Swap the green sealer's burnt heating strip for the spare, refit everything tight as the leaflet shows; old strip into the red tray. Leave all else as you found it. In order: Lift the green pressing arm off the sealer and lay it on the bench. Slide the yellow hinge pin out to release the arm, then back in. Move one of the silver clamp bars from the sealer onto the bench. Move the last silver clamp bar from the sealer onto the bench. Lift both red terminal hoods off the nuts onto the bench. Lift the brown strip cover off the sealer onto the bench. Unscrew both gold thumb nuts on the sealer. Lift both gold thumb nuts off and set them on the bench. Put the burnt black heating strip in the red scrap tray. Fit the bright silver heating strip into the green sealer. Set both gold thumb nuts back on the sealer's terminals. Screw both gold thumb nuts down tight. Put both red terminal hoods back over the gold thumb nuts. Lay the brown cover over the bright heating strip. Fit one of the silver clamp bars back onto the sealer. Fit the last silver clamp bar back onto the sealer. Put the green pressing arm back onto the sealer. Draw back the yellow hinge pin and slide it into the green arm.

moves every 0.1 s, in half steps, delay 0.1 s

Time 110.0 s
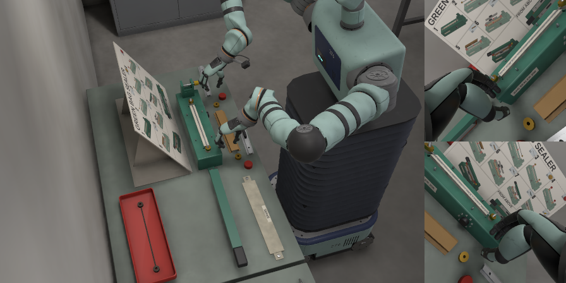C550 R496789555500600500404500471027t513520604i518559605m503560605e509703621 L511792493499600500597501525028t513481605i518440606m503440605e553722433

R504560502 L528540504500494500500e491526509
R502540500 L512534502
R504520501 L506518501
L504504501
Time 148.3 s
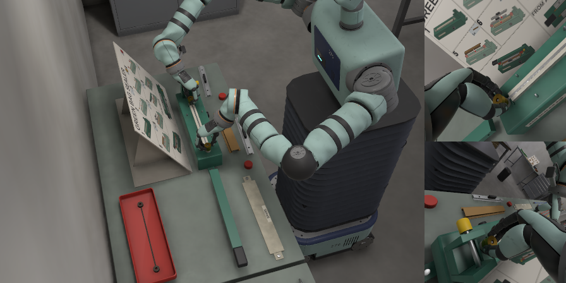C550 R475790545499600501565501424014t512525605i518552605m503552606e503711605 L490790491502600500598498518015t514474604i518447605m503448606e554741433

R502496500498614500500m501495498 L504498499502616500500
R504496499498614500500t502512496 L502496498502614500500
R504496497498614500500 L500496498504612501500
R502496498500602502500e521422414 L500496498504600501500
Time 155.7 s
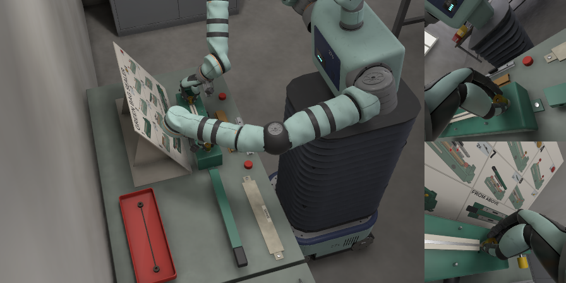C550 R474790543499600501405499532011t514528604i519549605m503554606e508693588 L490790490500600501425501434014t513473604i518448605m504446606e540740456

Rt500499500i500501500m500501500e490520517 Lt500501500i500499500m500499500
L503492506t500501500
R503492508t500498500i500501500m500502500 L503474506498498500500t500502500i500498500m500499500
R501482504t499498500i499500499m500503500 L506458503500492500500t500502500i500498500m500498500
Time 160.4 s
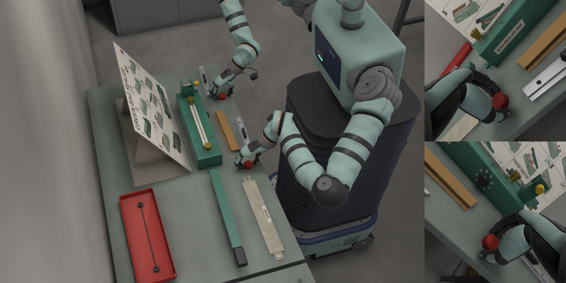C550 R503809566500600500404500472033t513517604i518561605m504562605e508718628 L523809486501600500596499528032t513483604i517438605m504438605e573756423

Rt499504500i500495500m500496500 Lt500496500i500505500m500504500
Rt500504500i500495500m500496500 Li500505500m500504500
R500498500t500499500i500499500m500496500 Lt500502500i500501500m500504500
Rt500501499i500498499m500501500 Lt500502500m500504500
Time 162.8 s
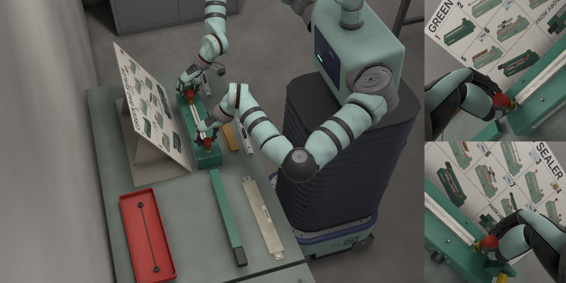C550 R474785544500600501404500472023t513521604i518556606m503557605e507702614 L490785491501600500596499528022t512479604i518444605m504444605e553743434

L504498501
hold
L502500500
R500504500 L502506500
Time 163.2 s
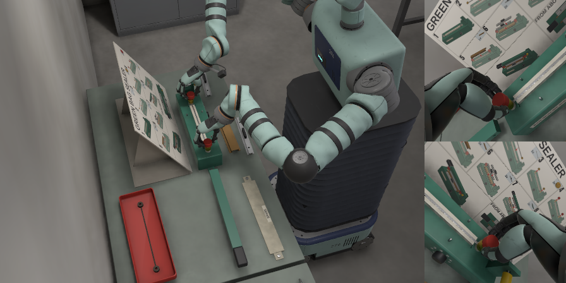C550 R475786544500600500404500472023t513521604i518556606m503557605e506703614 L490786491500600500596500528023t512479604i518444606m503444605e554744434

R502510498 L502510500
R504506499 L502506500
hold
R502498500
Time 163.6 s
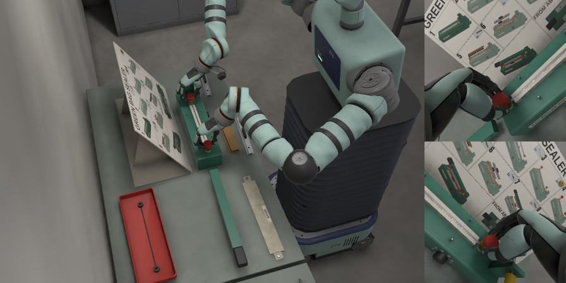C550 R475788544500600500404500472023t513521604i518556606m503557605e506704614 L490788491501600500596499528023t512479604i518444606m503444605e554745435

R502498500
hold
R502504500 L502502500
R502510500 L502508500
hold
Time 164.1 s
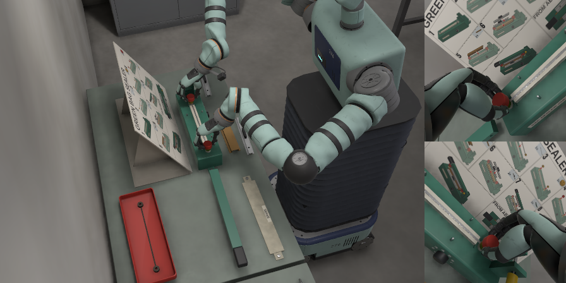C550 R475789544500600500404500472023t513521604i518556606m503557605e506705614 L490789491500600500596500528023t512479604i518444606m503444605e554745435

hold
hold
hold
hold
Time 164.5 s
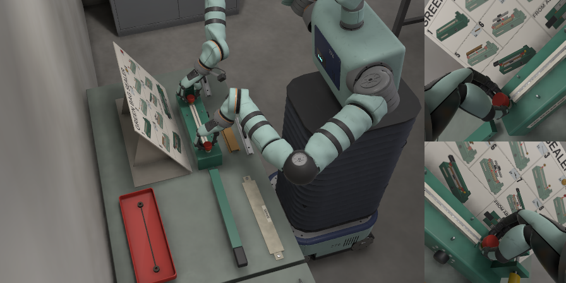C550 R475789544500600500404500472023t513521604i518556606m503557605e505706613 L490790491500600500596500528023t512479604i518444606m503444605e554746435

Rt500503499i500498499 Lt501496499i500503499m500501500
Rt501500500i500499500m500499500 Lt500499500i500501500m500501500
Rt500499500i500501500m500501500 Lt500501500i500499500m500499500
R502494500t500499500i500502500m500502500 L504494501t500502500i500498500m500498500
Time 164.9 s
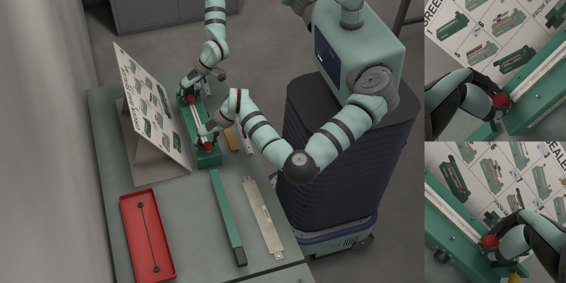C550 R475789544500600500404500472024t513520605i518556606m503557605e505706613 L490790491500600500596500528024t512480605i518443606m503443605e554746435

R504476501t500498500i500503500m500503500 L504474502t500502500i500497500m500497500
R505452505t500497500i500503500m500504500 L505454509t500503500i500497500m500497500
R507434523500502500500t500497500i500505500e522456529 L517460528t500504500i500494500m500496500
R512430546 L528480552i500496500
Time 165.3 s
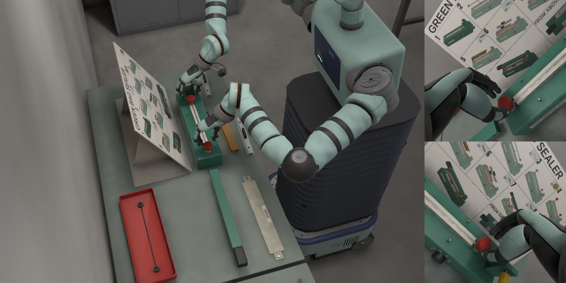C550 R475783545500600500404500472030t513518605i518559606m503561605e507703615 L491784492500600500596500528030t512482605i518440606m503440605e553743435

R519454571500504500500i500502500 L535506573m500497500
R521482589500506500500 L539528586
R522496598 L541538588t501500500
R524504598500504498500 L543540586i500500499
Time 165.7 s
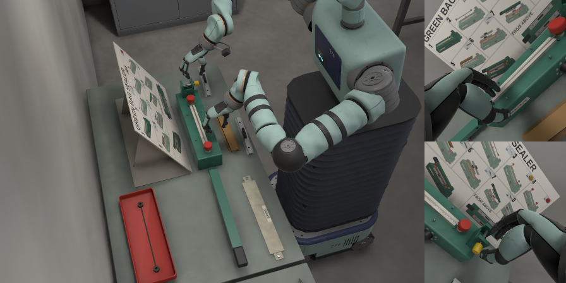C550 R479775564499600500403499475033t513517605i518562606m503562605e518697635 L500788511500600500596500528036t512485605i518436606m503437605e545745447

R526508596500506498500 L539542576
R524512594500506500500 L531544558
R520534579502504500500 L520544531
R516560561502504498500 L509540509
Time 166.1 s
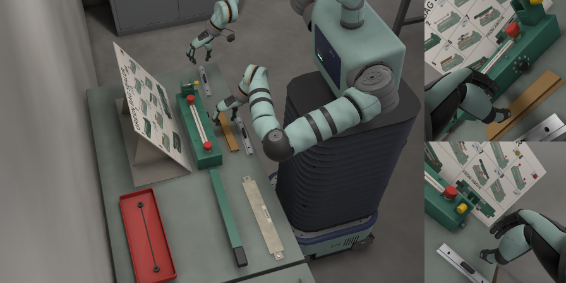C550 R484780584500600499402499479033t513517605i518562606m503562605e531702652 L506799524500600499596500528035t513485604i518437605m503437605e542751457

R510576534e493524505 L502524498
R505580511e468526482
R504564501e466526480
R504542501e477520487 L502494500500500502500
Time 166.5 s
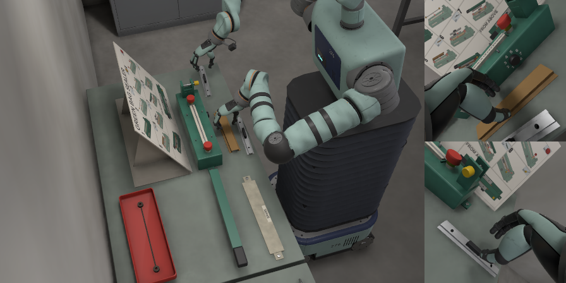C550 R485797589501600500402501480033t513516605i518562606m503562605e527708651 L506802524501600500596499528035t513485604i518437605m503437605e543754457

R504520501 L504496501
R504502499500500502500
hold
hold
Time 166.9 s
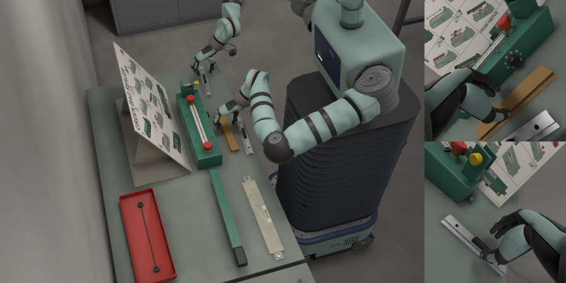C550 R486799589500600500402500480033t513516605i518562606m503562605e526710650 L506802524500600500596500528035t513485604i518437605m503437605e543754458

hold
hold
L502496498
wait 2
L504512499
L504528499
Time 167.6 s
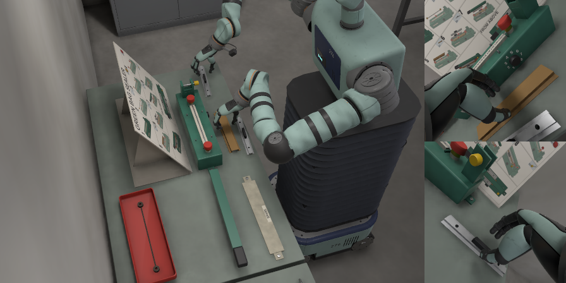C550 R485799589500600500402500480033t513516605i518562606m503562605e526710650 L506803524500600500596500528035t513485604i518437605m503437605e543754457

L502530498502500500500
L502526498
L502514498
hold
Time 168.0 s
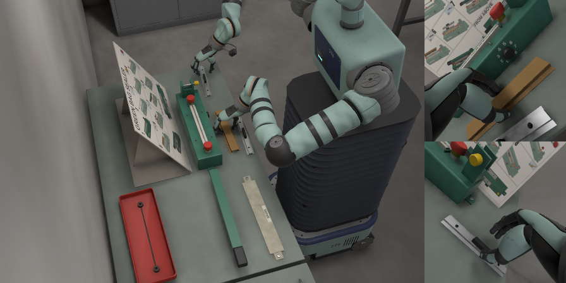C550 R485799589500600500402500480033t513516605i518562606m503562605e526710650 L506809524500600500596500528035t513485604i518437605m503437605e545758457

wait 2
Lt500495500i500504500m500505500
hold
Lt500495500i500504500m500505500
Lt500496500i500504500m500505500
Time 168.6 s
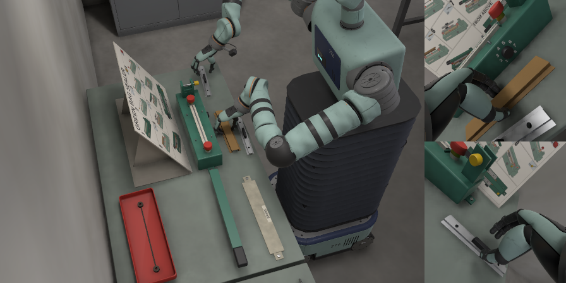C550 R485799589500600500402500480033t513516605i518562606m503562605e526710650 L506809524500600500596500528029t513481605i518440605m503440605e545758458

Lt500501500i500504500m500501500
hold
hold
Lt500494499i500501500m500502500
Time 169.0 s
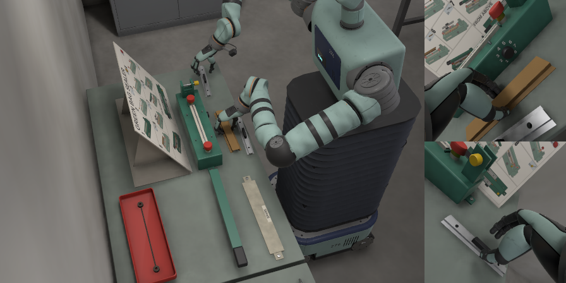C550 R485799589500600500402500480033t513516605i518562606m503562605e526710650 L506809524500600500596500528027t513482605i518443605m503441605e545758458

Lt501489498i500503499m500503499
Lt501487498i499505499m500504499
hold
L502496500
L502482498
L502466498t501489497
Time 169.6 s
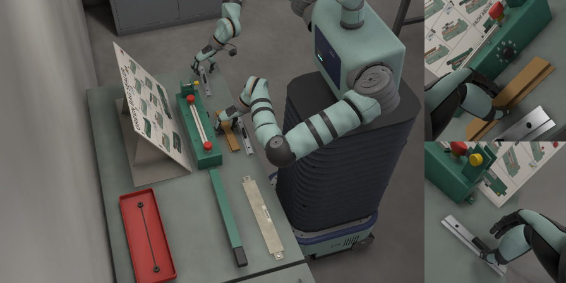C550 R485799589500600500402500480033t513516605i518562606m503562605e526710650 L506808524500600500596500528026t513480605i517442605m503441606e544757457

L498446498
L490430497
L469432490
L448444483
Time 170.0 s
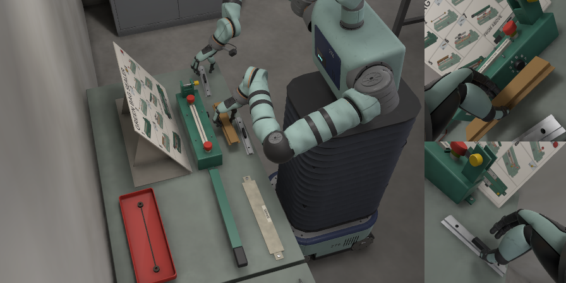C550 R486799589500600500402500480033t513516605i518562606m503562605e526710650 L504796524500600501596500528026t513480605i517442605m503441606e543752457

L438460480
L436476480
L444488481
L454494484
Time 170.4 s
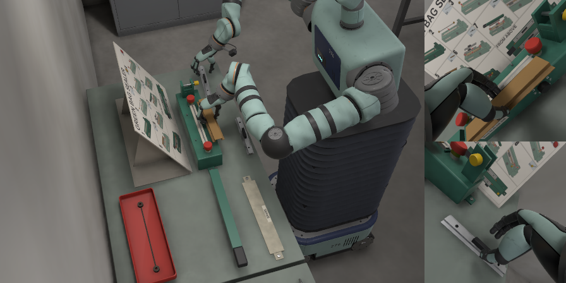C550 R485799589500600500402500480033t513516605i518562606m503562605e526710650 L488790519500600500596499528026t513480605i517442605m503441606e541746456

L463498487
L473498490
L485498494
hold
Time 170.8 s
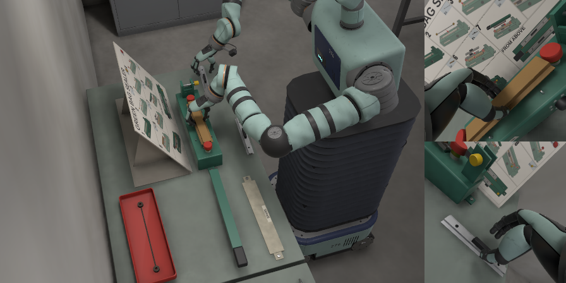C550 R485799589500600500402500480033t513516605i518562606m503562605e526710650 L482790517500600500596500528026t513480605i517442605m503441606e541746457

hold
hold
hold
L501504496504502486500
L497510496508504473500
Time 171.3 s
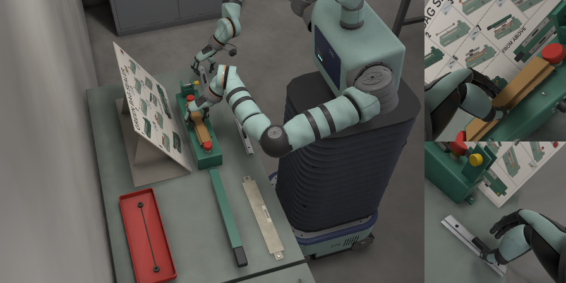C550 R486799589500600500402500480033t513516605i518562606m503562605e526710650 L482791517504600501596496528026t513480605i517442605m503441606e540746458

L496508498507502481500
L500504498
L506502499500500500500
L508498499
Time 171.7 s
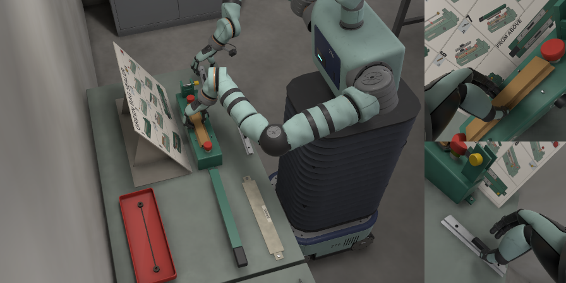C550 R485799589500600500402500480033t513516605i518562606m503562605e526710650 L481792517513599504595486526026t513480605i517442605m503441606e540747459

L510498501497500506500
L510498501496500512500
L508500501496500516500
L508502501495500520500
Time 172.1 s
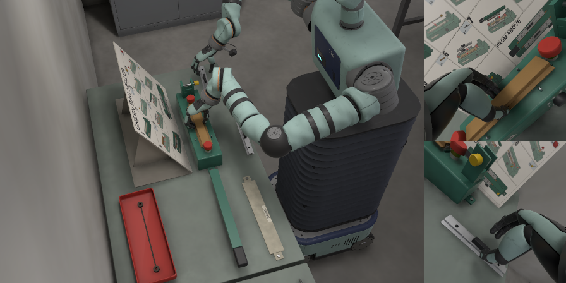C550 R485799589500600500402500480033t513516605i518562606m503562605e526710650 L482793517506600501596494527026t513480604i517442606m503440606e541748458

L506502499496500516500
L502500498
L502500498500500502500
hold
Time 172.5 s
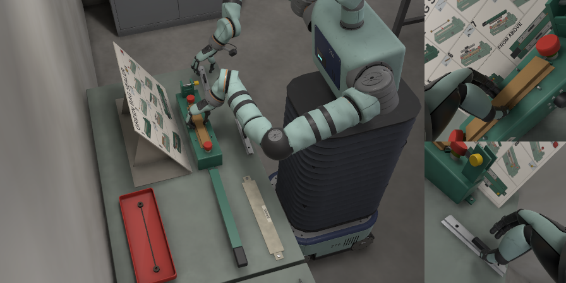C550 R486799589500600500402500480033t513516605i518562606m503562605e526710650 L482794517498600500596502527026t513480604i517442606m503440606e541749457

hold
hold
Rt500505500i500494500m500495500 Lt501490498i500505498
Lt500495499i500502499m500502499
Rt500502500i500498500m500498500 Lt500501500i500498500m500499499
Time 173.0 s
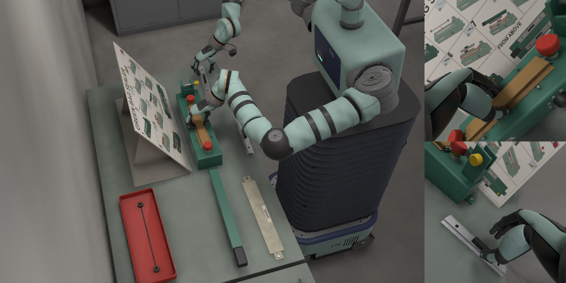C550 R485799589500600500402500480026t513520605i518558606m503559605e526710650 L482794517498600500596502527026t513480604i517442605m503440606e541749457

Rt500506499i499496499m500498500 L502494498t500503500i500496500m500498499
Rt500502500i500499500 L504476499t500504500e496482499
Rt500505499i500495499m500498499 L510460499t500503500
Rt500499500i500501500m500499500 L530468500t500501500
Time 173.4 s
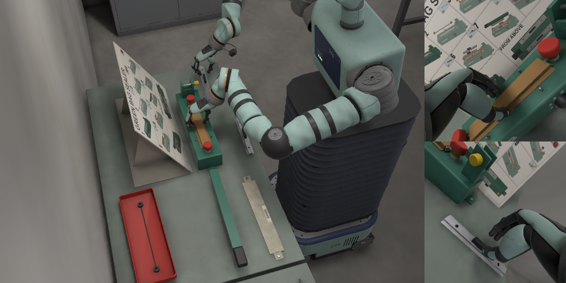C550 R485799589500600500402500480020t513523604i518555605m503557605e526709650 L483790517498600500596502527032t513483604i517438605m503438605e541746456

R502498500i500501500 L554490501500502500500
L577506500
R502496498 L595516500500504498500
L603518501
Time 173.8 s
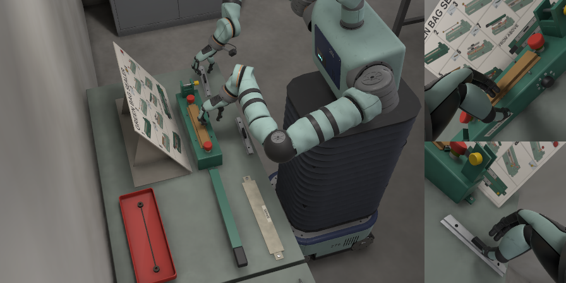C550 R485799589500600500402500480022t513522604i518556605m503557605e526709650 L496790517498600500597502525032t513483604i517438605m503438605e543746453

R502496498 L605520501501502496500
L593518502499502496500
L576518502498502498500
L550524500500502498500
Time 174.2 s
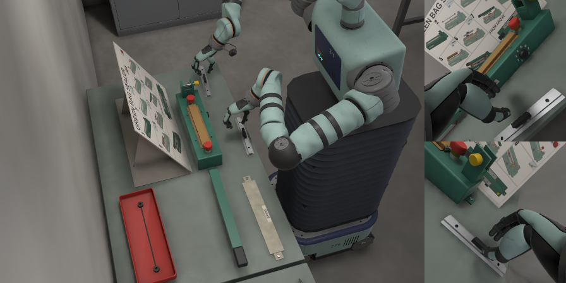C550 R485799589500600500402500480022t513522604i518556605m503557605e526709650 L518795518499600499597501523032t513483604i517438605m503438605e546750449

L526528499
L512518500
hold
hold
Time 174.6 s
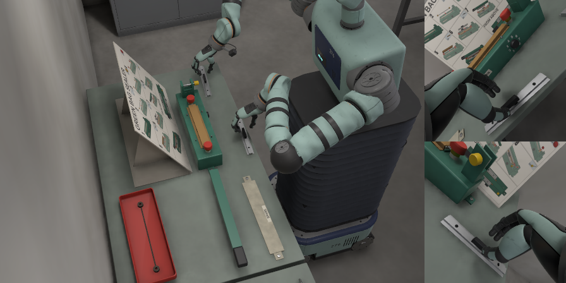C550 R485799589500600500402500480022t513522604i518556605m503557605e526709650 L521799518500600500597500522032t513483604i517438605m503438605e547753449

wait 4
R504496497
hold
R502496498
hold
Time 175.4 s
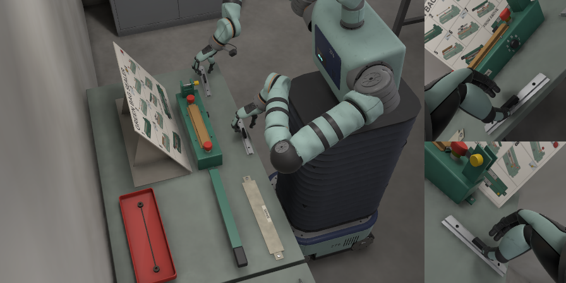C550 R486799589500600500402500480022t513522604i518556605m503557605e526709650 L521799518500600500597500522032t513483604i517438605m503438605e547753449

L502500500t500497500i500502500m500502500
L500512500t500495500i500504500m500504500
L500526500i500504500m500504500
L502530500t500498500i500501500m501500500
L504526499t501493498i500504499m500502499
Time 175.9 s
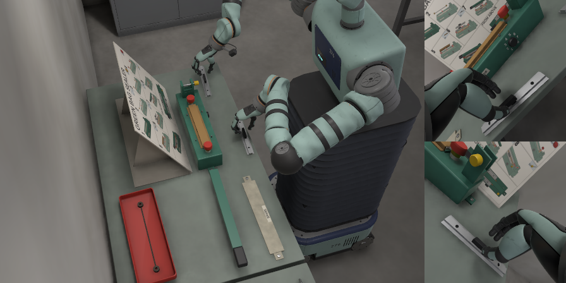C550 R485799589500600500402500480022t513522604i518556605m503557605e526709650 L521804518500600500597500522025t513479604i517442605m503442605e548756449

L502514498t500499500i500501500m500500501
Lt500493498i500505499m500503499
Lt501488497i500508498m500505499
Lt500501500i501500500m500501500
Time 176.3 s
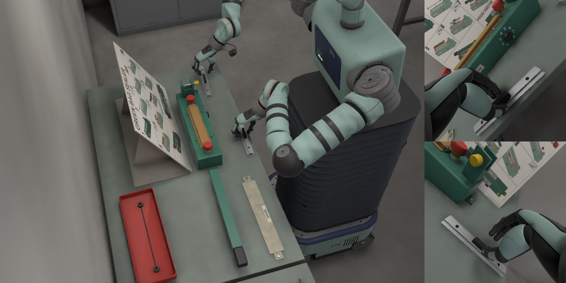C550 R485799589500600500402500480022t513522604i518556605m503557605e526709650 L521807518500600500597500522017t513474603i517445604m503443605e549758449

Lt500499502i501505500m500505501
Lt500495501i501505500m500506499
Lt500493500i500505500m500507498
Lt501490498i499506499m500508497
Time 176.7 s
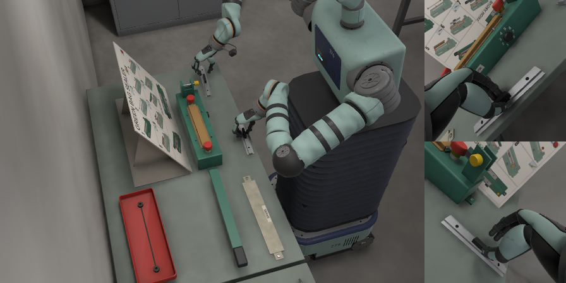C550 R485799589500600500402500480022t513522604i518556605m503557605e526709650 L521807518500600500597500522007t513469604i518451604m503449604e549758449

Lt501490498m500507498
Lt500489498i499506499
Lt500488497i500506499m501507498
Lt501484494i500506498m501508496
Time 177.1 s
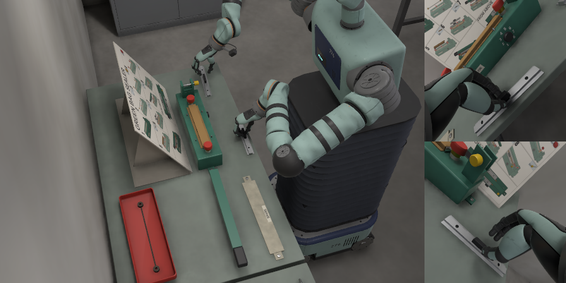C550 R485799589500600500402500480022t513522604i518556605m503557605e526709650 L521806518500600500597500522004t513468605i518452605m503452604e549758449

Lt501483494
Lt500482493m500509495
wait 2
L502474498
L496448498500498500500
L478428497
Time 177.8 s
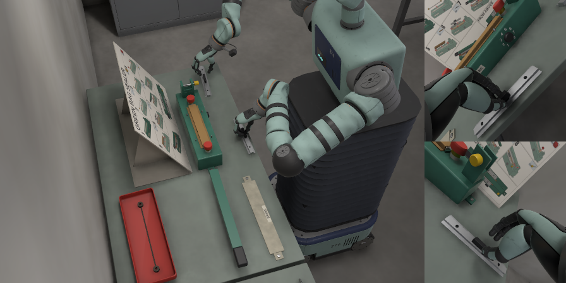C550 R485799589500600500402500480022t513522604i518556605m503557605e526709650 L521805518500600500597500522003t513467605i518451605m503453604e548757449

L460418497500498500500
L436428496
L418444495500498500500
L410452492500496502500
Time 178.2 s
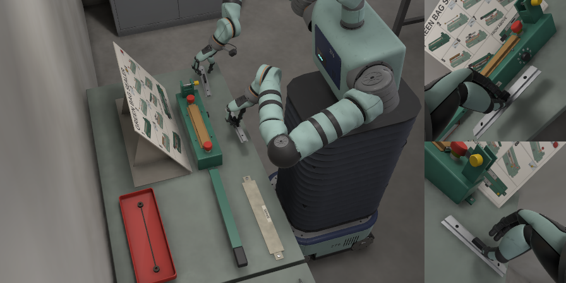C550 R486799589500600500402500480022t513522604i518556605m503557605e526709650 L509788518501600500597499524003t513467605i518451605m503453604e544744450

L406456492500496502500
L406460492502496502500
L408468492
L418498493500498502500
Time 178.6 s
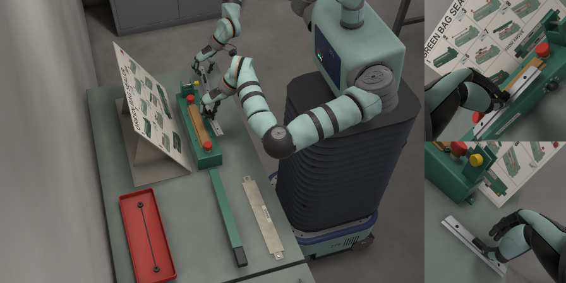C550 R485799589500600500402500480022t513522604i518556605m503557605e526709650 L488779516501600500596499527003t513467605i518451605m503453604e540740455

L434530496500498502500
L462542495
L488540496
L500524498
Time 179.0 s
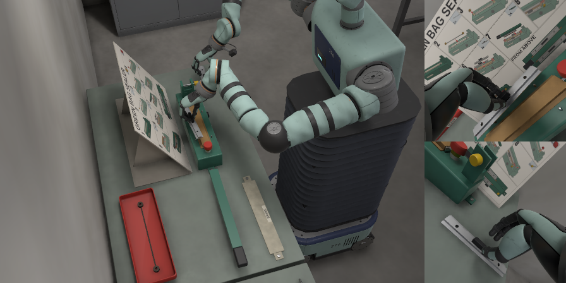C550 R485799589500600500402500480022t513522604i518556605m503557605e526709650 L476785516501600500596499528003t513467605i518451605m503453604e540745459

hold
hold
hold
R502514500 L504500499502504500500
